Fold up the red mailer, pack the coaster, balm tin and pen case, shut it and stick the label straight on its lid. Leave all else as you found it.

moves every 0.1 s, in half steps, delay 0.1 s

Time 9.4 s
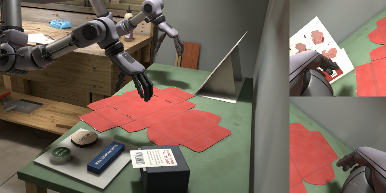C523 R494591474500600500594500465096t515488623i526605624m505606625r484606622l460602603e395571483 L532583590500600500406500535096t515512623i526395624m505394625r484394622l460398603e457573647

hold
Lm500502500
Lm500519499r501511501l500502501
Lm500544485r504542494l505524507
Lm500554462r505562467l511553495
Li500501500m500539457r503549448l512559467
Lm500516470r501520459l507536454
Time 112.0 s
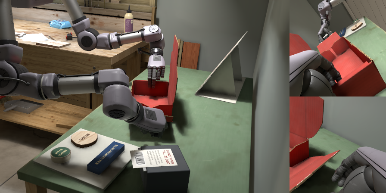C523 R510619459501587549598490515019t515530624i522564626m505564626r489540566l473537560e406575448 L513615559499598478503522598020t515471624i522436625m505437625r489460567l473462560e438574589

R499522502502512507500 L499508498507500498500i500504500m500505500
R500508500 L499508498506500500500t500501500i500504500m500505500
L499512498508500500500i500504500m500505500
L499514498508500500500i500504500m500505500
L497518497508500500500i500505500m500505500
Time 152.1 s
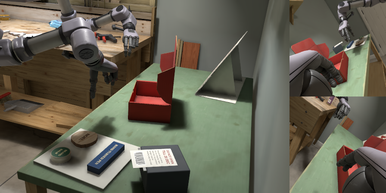C523 R464597488501600506542494590096t515488623i526606624m505606625r489540566l473537559e376561468 L481594611498592461481538591033t515477624i523430625m505429626r489460566l473462560e403575664

R479518416487502503500
R478524420
R479526418498500499500
R479526422
R479528424
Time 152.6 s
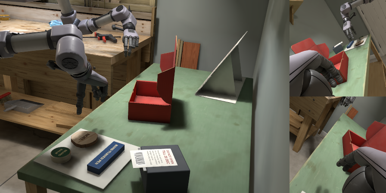C523 R458603466500600500543500590096t515488623i526606624m505606625r489540566l473537559e371550457 L481594611498592461481538591033t515477624i523430625m505429626r489460566l473462560e403575664

R480526426
R488514453
R496504484
hold
hold
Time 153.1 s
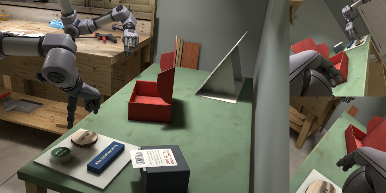C523 R455606455500600500543499590096t515488623i526606624m505606625r489540566l473537559e371547455 L481594611498592461481537591033t515477624i523430625m505429626r489460566l473462560e403575664

R501530502
R501560502
R501566504
R502558501
R500546500
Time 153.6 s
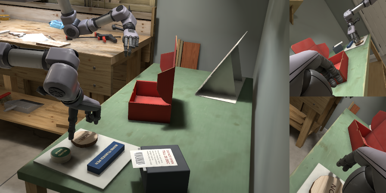C523 R455619456500600501543499590096t515488623i526606624m505606625r489540566l473537559e375555462 L481594611498592462481537591033t515477624i523430625m505429626r489460566l473462560e403576664

R499536502
R500520500
hold
hold
Rt500506501i500498500m500498500
Rt500509501i500495501m500495500
